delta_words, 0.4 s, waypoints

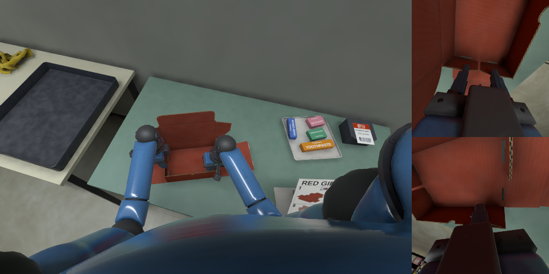R 13 843 307, -25 97 -4, 96 25 13, 0. L -188 819 340, 7 100 1, 13 0 -99, 51. Base. Head -12 61. Camera 904, 0 87 49, 100 0 0

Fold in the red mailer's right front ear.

R right 41 up 40 away 40 tipright 3 L down 14 tipaway 0 open 1 B500500500
